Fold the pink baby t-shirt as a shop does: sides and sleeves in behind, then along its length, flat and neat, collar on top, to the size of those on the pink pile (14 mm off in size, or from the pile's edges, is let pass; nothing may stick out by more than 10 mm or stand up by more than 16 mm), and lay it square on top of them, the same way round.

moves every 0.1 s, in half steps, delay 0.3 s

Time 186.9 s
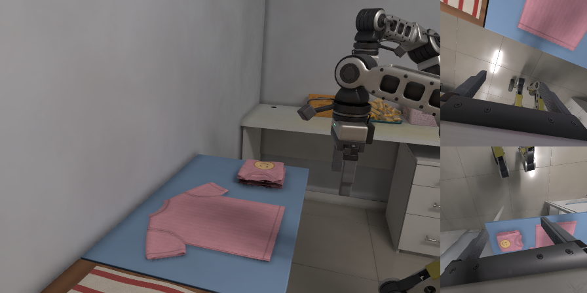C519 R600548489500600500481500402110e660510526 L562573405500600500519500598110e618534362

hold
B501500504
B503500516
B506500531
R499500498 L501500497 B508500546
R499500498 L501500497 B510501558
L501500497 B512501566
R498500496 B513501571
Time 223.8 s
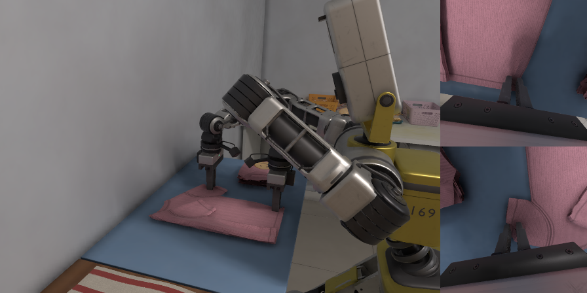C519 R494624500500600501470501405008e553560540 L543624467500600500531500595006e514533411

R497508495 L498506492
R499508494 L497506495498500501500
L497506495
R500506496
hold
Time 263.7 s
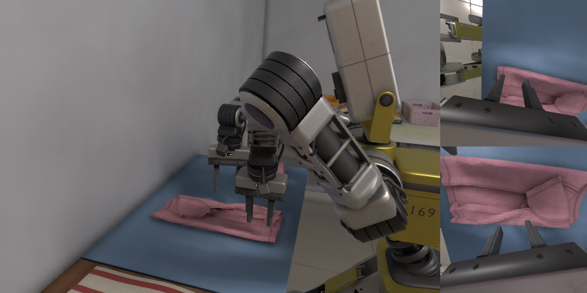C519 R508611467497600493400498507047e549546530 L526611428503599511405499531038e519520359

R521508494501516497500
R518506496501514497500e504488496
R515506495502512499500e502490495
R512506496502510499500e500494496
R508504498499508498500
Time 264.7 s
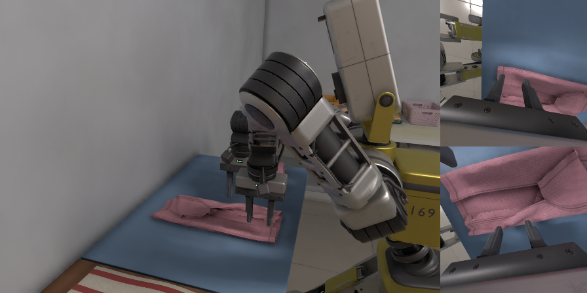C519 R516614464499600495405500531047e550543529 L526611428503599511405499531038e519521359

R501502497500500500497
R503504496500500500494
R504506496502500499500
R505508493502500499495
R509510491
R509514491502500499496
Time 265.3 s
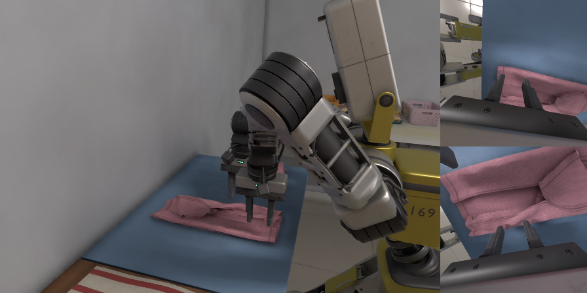C519 R516615464498600495405500531041e549543528 L526611428503599511405499531038e519521359

R506516495
R503516496
R503516501
R501516502
R502514504
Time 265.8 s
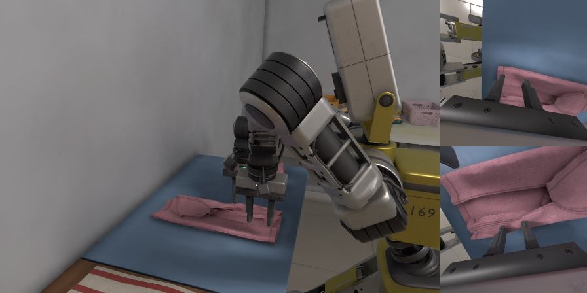C519 R518618462499600497405500531032e548544527 L526611428503599511405499531038e519521359

R503514505
R502512508
R502510508
R503508505
R502506504
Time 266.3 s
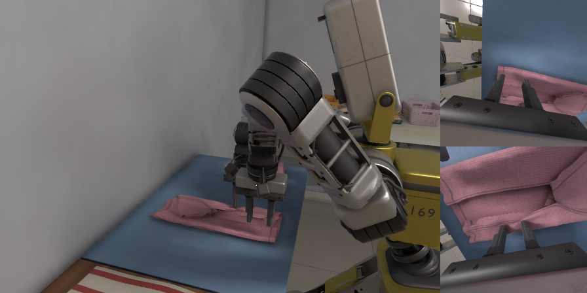C519 R518622463499600496405500531032e547546528 L526611428503599511405499531038e519521359

hold
hold
hold
hold
R500496500
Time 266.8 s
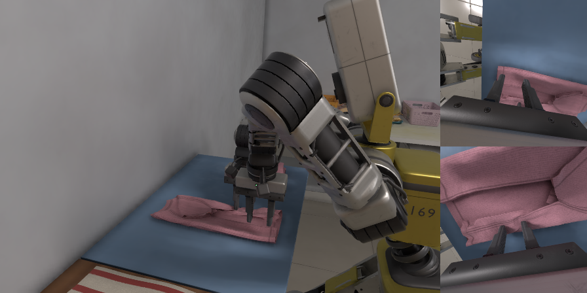C519 R519623464499600496405500531032e548547528 L526611428503599511405499531038e519521359

R502492499
R504486500
R504480500
R504478500
R504478500
R504482500
R503488501
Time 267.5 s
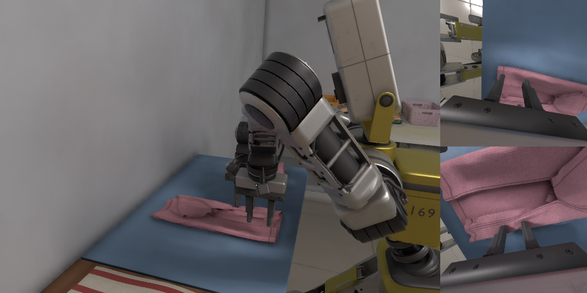C519 R520620464499600497405500531032e549545529 L526611428503599511405499531038e519521359

hold
hold
hold
R500496500 L500496500
R500486500e500480496 L500486500e499488498
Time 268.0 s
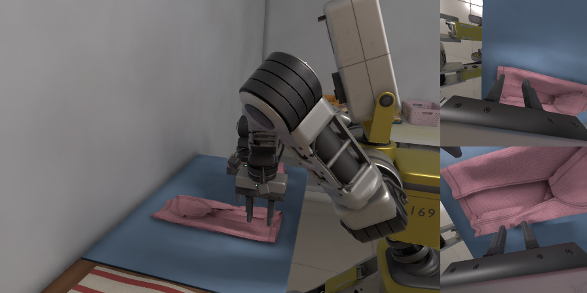C519 R520617464499600496405500531032e550544529 L526611428503599511405499531038e519521359

R500470500e500464496 L500470500e498470501
R500456500e499454498 L500458500e500458500
R500448500e502454499 L500448500e503456496
R500450500e502454499 L500448500e502458495
R500454500e500456500 L500452500e501458497
R500458500e500458500 L500458500e500458500
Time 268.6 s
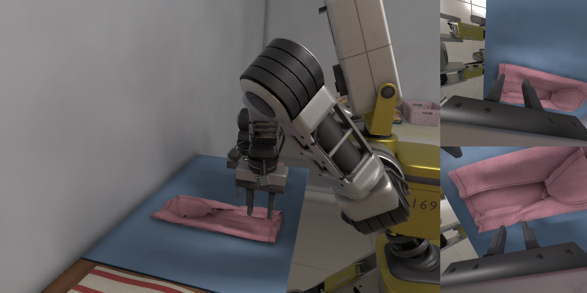C519 R520609464499600497405500531032e550535529 L526604428503599511405499531038e520513358

R500458500e500460500 L500460500e500458500
R500460500e499460498 L500460500e500458500
R500460500e499460498 L500460500e501458502
R500462500e497460499 L500462500e499458503
R500468500e497462499 L500468500e496458506
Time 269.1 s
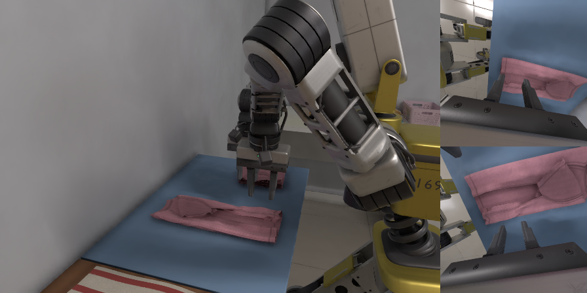C519 R520597464499600497405500531032e551523529 L526591428503599511405499531038e520502358

R500480500e495472498 L500480500e495468507
Le497486504
hold
hold
R500498500
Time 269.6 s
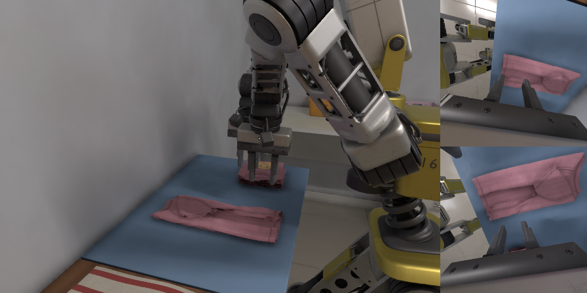C519 R520589464499600496405500531032e550515529 L526583428503599511405499531038e519493359

hold
R500500500500500500503 L500500500
R501502502 L500504500
R504506503498500501500 L499508498502500499500
R506508504496500502500 L501512497504500498500
R509512505495500503500 L500516496504500498500
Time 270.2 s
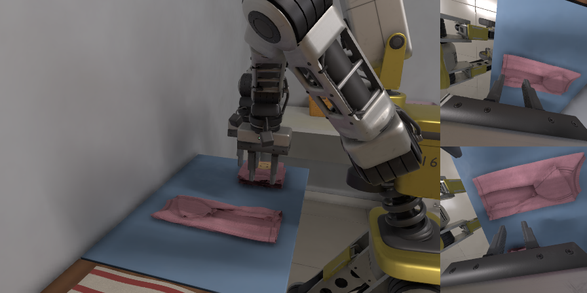C519 R520589464499600496405500531035e550516529 L526584428503599511405499531038e519493359

R512516505492500502500 L500522496504500498500
R512520507490500503500 L498524496505500497500e485518492
R513522505488500504500 L500528496507500496500e480526487
R515524504487500504503 L501532497508500498503e475532486
R518526505487500504500 L503534496508500498500e472540485
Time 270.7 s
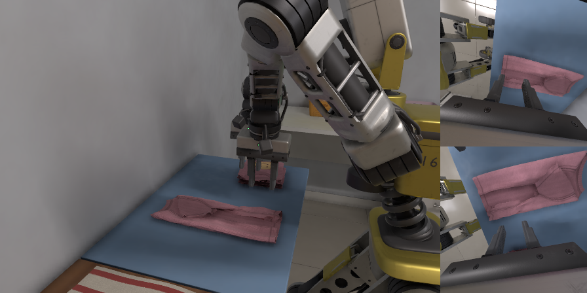C519 R523593465497600492405500530035e553518534 L526588427504599514405500531038e517496358

R518528505487500504504 L502534499508500498500e471546483
R518528500487500504500 L501536497507500496500e471548483
R519530497488500504500 L502536499507500496500e473550482
R518530496490500503500 L502536499508500498500e477550485
R520530495492500502500 L503536501e475550490
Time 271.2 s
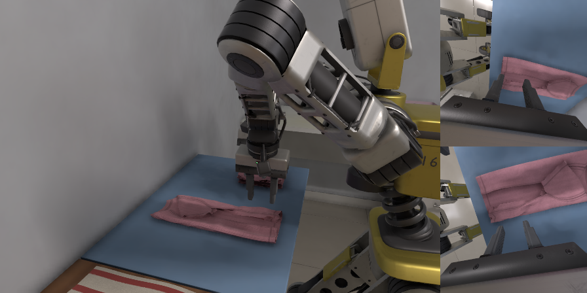C519 R527599466493598480405500531039e558525541 L526597426507597522405500531041e509507354

R519530493 L504536503502500499500e475546499
R518530491 L504534504502500499500e478548500
R517530489 L504534504e479548503
R516528488 L503532505e482542504
R515526486 L504530507
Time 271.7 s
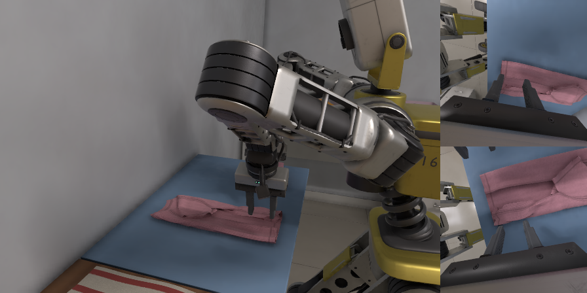C519 R532608465491596473405500531039e558530543 L527607427509596526405500531041e503520352

R513524487 L504526507
R513522487 L506522508502500499500
R512520488 L505520506
R508516489 L503518505
R507512492 L503512505
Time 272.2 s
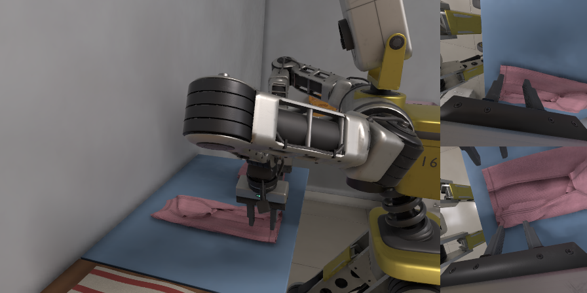C519 R536615461491596473405500531039e554534541 L528614428509596526405500531041e499528355

R506508495 L502508504
L501504502
hold
hold
R500502500
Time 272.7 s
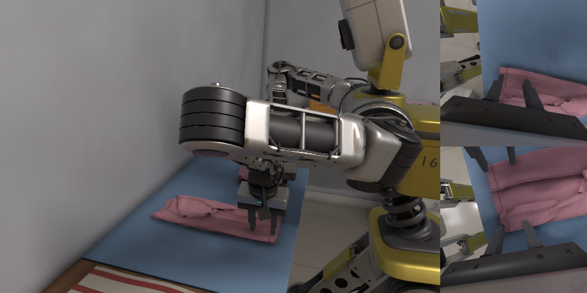C519 R538618459491596473405500531039e551537539 L528618430509596527405500531041e498530357

R499506498 L500506500
R499510498 L500512500
R497514499 L500516500
R498518501 L499518498
R497520499 L499520498
R497520499 L500520500
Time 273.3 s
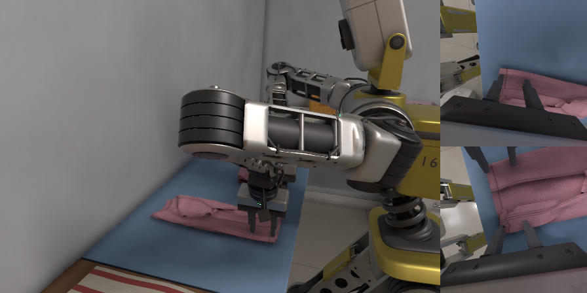C519 R538620459491596473405500531039e551538539 L529620430509596527405500531041e497532358

R500516500 L500518500
R500514500 L499516498
L499514498
L499512498
R500508500 L500508500
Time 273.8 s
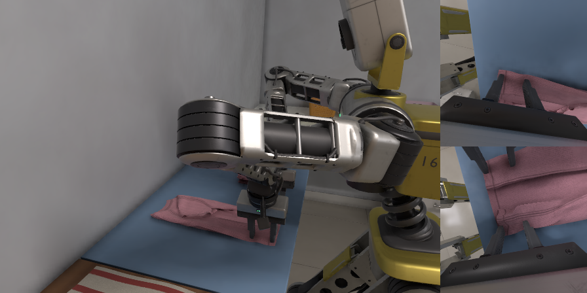C519 R537624458491596473405500530039e550541538 L528623430509596528405500531040e497535358

hold
R500506500 L500506500
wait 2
R500504500500500500496 L499506498500500500495
R498504501
R496506502500500500496 L497508499499500498494
R496506502
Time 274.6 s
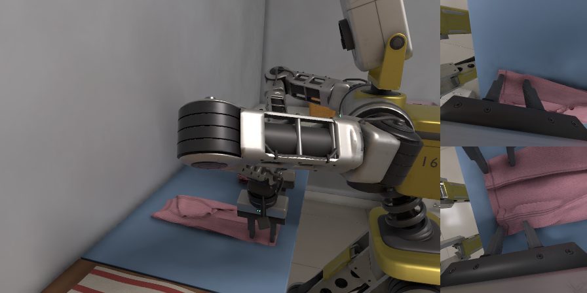C519 R537624458491596473405500531038e550541538 L528623430509596527405500531040e497535358

R496506502500500500497 L497506499499500498497
R495506503 L496506500
R495506503502500499495 L496508500500498500495
R495506503 L496506500
R495506503500500500497 L497506499497500499497
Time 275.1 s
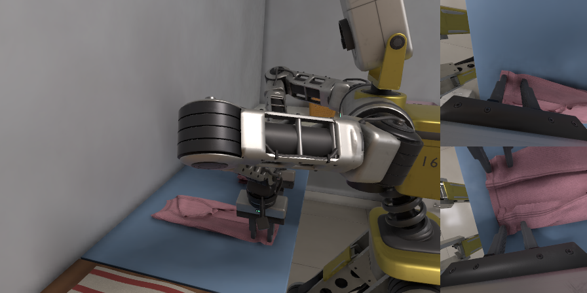C519 R537624458491596473405500530030e550541539 L528623430509596528405500531030e497535357

L496508500
R495506503500500500496 L496506500500500500496
L496506500500500500500
R495508503503502501497 L496508500499500498496
R493508504 L494506501
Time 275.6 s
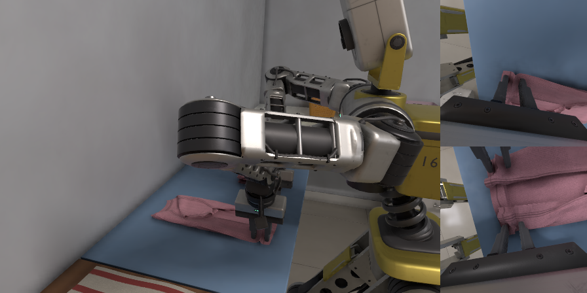C519 R536624459491596472405500530019e550541539 L527623430509596527405500531020e497535357

R495508503500500500495 L496506500500500500495
R493506504500500500500
R496506504502500499497 L496508500498500501497
R493506504
R495506503500500500497 L494506501499500498496
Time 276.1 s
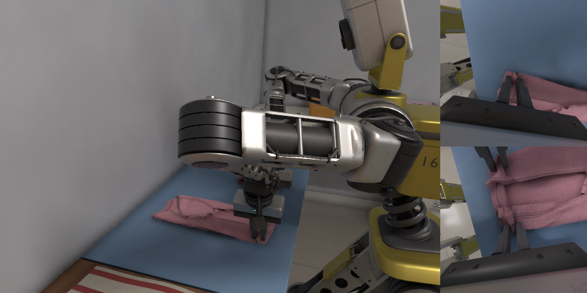C519 R535624459491596473405500530012e550541539 L526623430509596528405500531013e497535357

R495506503
R495506503 L494508501500498500497
R493508504 L494506501
L494506501
R496506504502500499490
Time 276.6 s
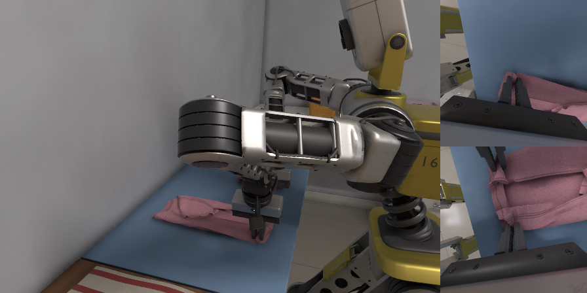C519 R534624459491596473405500530005e550541539 L526623430509596528405500531007e497534357

hold
hold
R496508502501502502500
hold
hold
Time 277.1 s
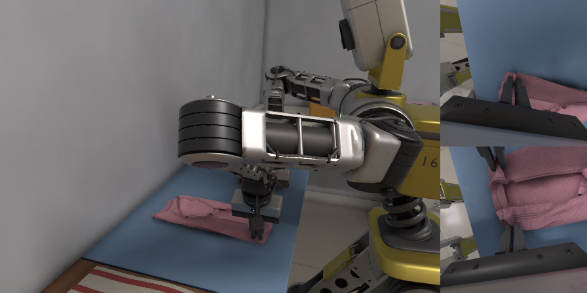C519 R534624459492596473405501530004e550540539 L525623430509596528405500531007e497534357

hold
hold
R497506504
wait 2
L496506500498500501500
R496504502 L496504500e499514498
R496500502 L496500502498500501500e499516494
R498496501 L496496500e501510493
